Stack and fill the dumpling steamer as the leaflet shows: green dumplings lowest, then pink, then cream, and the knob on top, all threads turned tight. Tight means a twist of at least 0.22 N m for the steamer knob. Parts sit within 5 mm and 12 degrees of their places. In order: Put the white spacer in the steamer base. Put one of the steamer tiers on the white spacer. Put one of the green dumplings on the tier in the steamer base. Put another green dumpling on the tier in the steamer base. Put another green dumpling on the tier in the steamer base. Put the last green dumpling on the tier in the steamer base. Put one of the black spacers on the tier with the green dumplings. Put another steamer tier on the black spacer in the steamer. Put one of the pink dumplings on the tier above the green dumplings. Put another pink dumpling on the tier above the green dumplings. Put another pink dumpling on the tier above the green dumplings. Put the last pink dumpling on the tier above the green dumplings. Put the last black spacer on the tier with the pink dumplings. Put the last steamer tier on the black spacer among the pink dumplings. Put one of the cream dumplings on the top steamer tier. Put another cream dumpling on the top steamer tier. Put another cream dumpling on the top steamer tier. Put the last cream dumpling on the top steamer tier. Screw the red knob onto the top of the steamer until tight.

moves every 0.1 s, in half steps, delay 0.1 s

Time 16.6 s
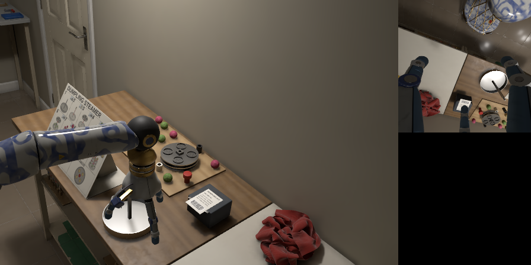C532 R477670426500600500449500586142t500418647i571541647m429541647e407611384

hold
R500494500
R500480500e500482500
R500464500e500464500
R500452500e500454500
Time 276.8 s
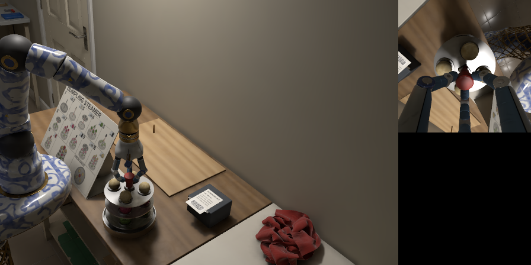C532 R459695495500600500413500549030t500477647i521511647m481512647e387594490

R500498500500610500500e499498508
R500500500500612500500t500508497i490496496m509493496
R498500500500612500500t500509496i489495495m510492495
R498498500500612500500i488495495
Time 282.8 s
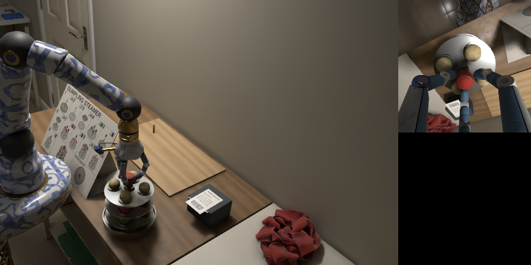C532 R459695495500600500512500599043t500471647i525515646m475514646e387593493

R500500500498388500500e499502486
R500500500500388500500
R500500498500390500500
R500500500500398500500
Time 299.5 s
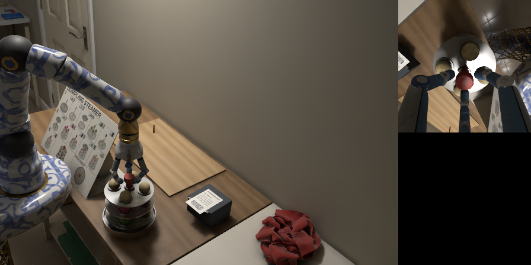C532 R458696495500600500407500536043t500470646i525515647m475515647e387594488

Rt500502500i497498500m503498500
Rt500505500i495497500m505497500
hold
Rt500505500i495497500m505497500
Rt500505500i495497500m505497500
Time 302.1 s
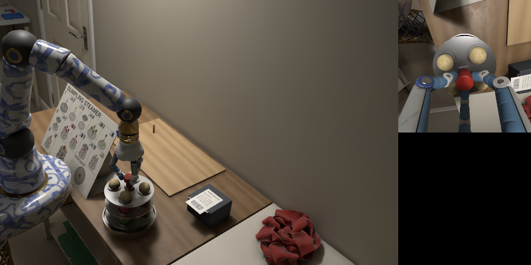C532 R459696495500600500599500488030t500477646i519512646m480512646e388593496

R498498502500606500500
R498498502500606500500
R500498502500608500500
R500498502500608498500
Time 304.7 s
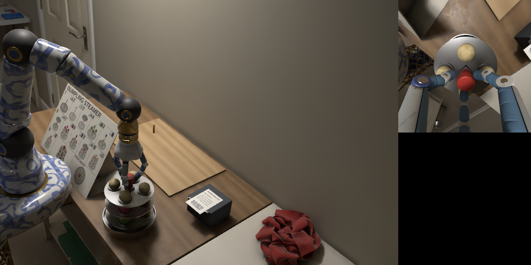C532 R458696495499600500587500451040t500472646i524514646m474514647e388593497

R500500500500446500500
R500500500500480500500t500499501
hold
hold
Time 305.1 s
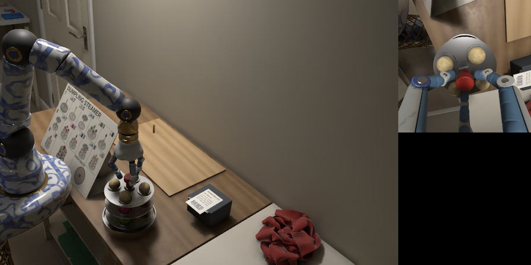C532 R458696495500600499599500490042t500471646i525515646m475514647e387593497

Rt500503500i499499501m503499500
Rt500506500i497498501m505498500
Ri496498500m505497500
Rt500505500i495497500m505497500
Rt500506500i495497500m500499500
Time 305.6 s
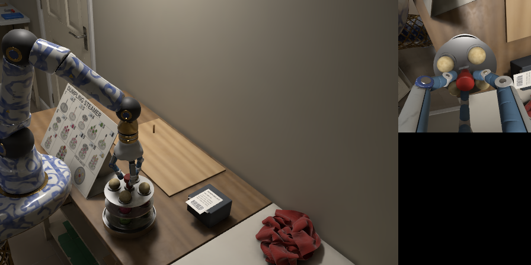C532 R458696495500600499599500490034t500476647i522513647m478513647e387593497

Rt500506500i495497500
Rt500502499i498498499m504498498
Rt500504497i494496496m510495496
R500500500500508500500t500506496i492495495m512493495
R500500500500542500500t500506497m511494496
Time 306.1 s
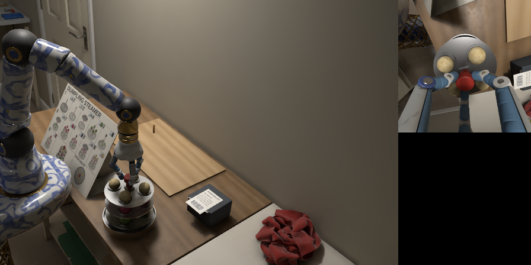C532 R458696495500600499599500489031t500478647i521512647m479512647e387593497

R500498502500580500500m509494497
R500498502500598500500i490498497
R500500500500602500500i490500497m506489496
R498500498500602500500t500506498i489502498m506486496
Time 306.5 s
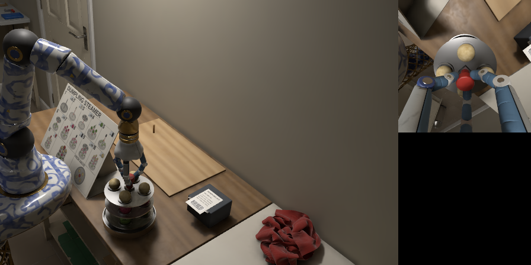C532 R458696495500600499578500437030t500479646i521508646m482517647e388593498

R498500500500604500500t500507498i488502497m506485495
R500500500500604498500t500508497i485504496m508485494
R500500500500598498500i483502495
R498502498500576500500i483503494
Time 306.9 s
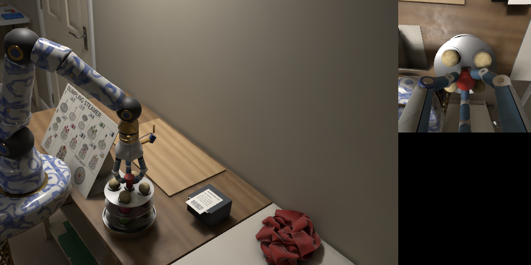C532 R458696496500600500513500401029t500480646i522509646m480512647e388593499

R498502498500550500500m511490495
R500500500500480500500m510490495
hold
hold
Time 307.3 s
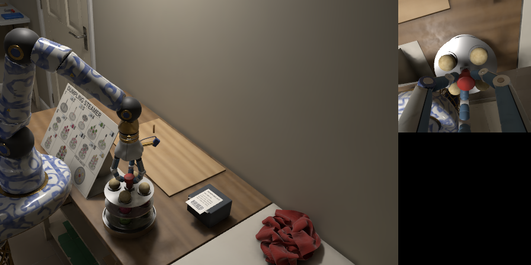C532 R459696496500600500501500400029t500480646i521509646m479511647e388593499

hold
hold
R498500498500508500500t500508497i481501494m515490493
R498500498500516500500t500514494i474496489m522487488
R498500498500524500500t500516493i472496487m524485486
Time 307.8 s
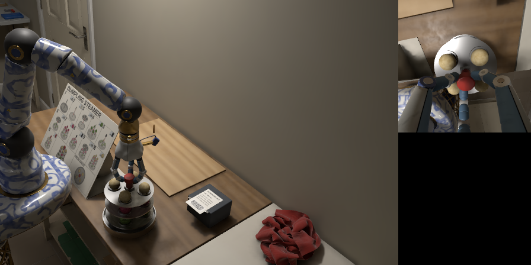C532 R459696496500600500500500400029t500480646i521510646m478511647e388593499

R498500498500532500500i471496486
R498500498500534500500i471498486
R500500498500532500500t500514493m523482486
R500500498500524500500i470500486
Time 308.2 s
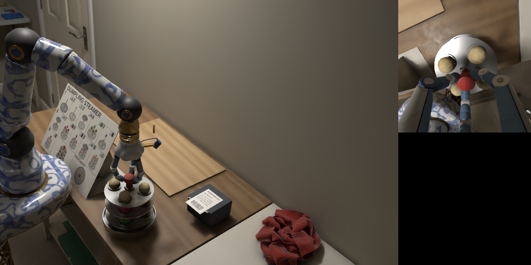C532 R459696496500600500480500402028t500481646i522508646m480513647e388593499

R498500498500514500500i469501486m521481486
R500500500500500500500
hold
Ri469502486m521479486
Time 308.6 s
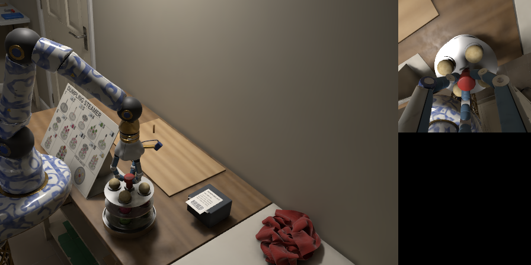C532 R459696496500600500471500404028t500482645i522508646m480514647e388593499

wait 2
Rt501512494i472498487m521484488
Rt500505498i489497496m509491496
Rt500499500i500501500m500500501
Ri501501500m499500500
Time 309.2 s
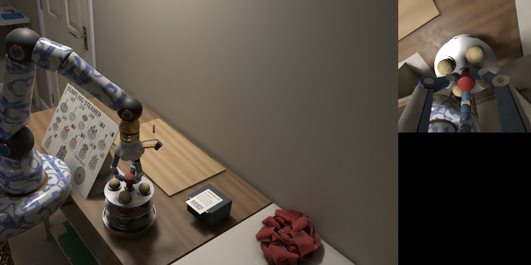C532 R459696496500600500472500404029t500481646i523507646m480514647e388593499

R500500500t500499500i501502500m498501500
Rt500498500i501502500
Rt500496500i502503500m497501500
Rt500488500i507508500m492503499
Rt500485500i510510500m489504499
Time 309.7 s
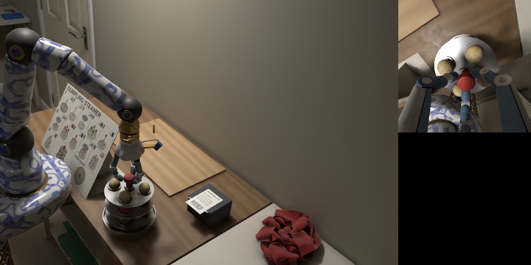C532 R459696496500600500471500404039t500475646i526511646m476516647e388593499

Ri507508500
Rt500493501m495502500
hold
hold
R500498500
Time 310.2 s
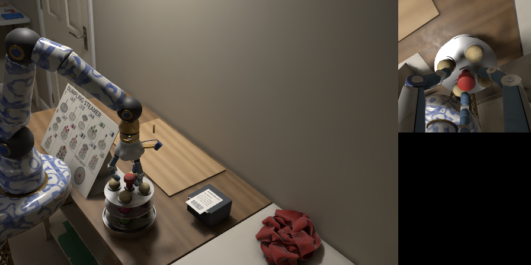C532 R459696496500600500471500404060t500462647i533519647m467519646e388593499

hold
R496490500
R492478501
R474466502
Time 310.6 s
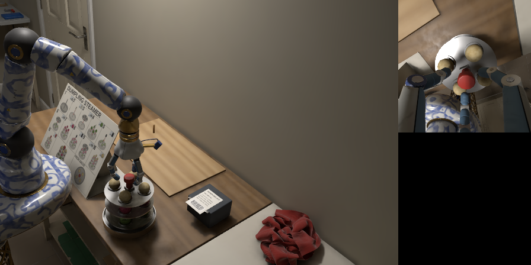C532 R458695496500600500471500404060t500462647i533519647m467519646e388593500

R452458504
R435454505
R427456506
R429462506
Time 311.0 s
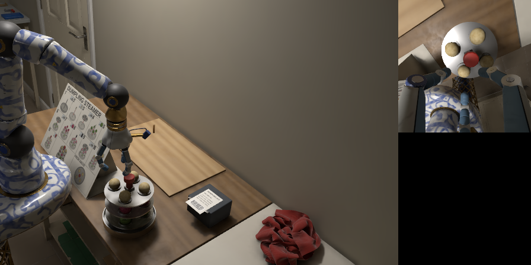C532 R447686497500600500471500404060t500462647i533519646m467519646e375591503

R433466505
R450482504
R468498503
R484506501
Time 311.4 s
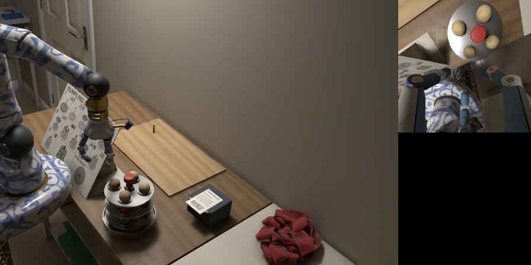C532 R435680498501600500471500404060t500462647i533519646m467519646e359591508

hold
hold
hold
hold
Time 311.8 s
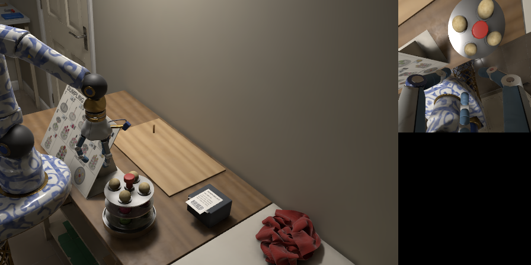C532 R434681498500600500471500404060t500462647i533519646m467519646e358591508

hold
hold
hold
hold
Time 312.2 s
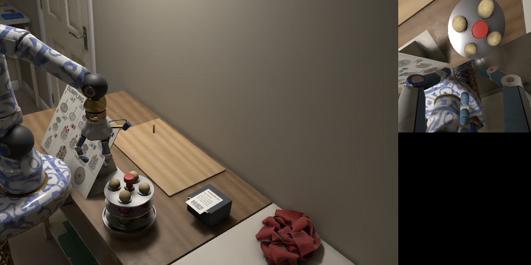C532 R434681498500600500471500404060t500462647i533519646m467519646e358591508

hold
hold
hold
hold
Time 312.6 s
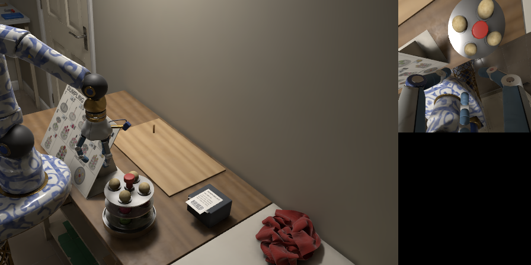C532 R434681498500600500471500404060t500462647i533519646m467519646e358591508

done
